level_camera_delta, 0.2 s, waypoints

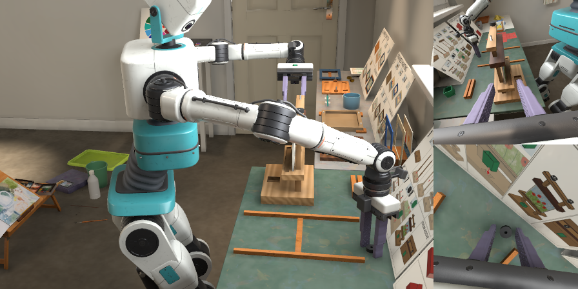R 374 782 1131, 0 100 0, 35 0 -94, 44. L 249 559 1718, -14 50 -85, -99 0 17, 50. Base. Camera 796, -2 38 92, 100 4 0

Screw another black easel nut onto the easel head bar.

R501500500501500500456 L500501501500500500499 B500500500
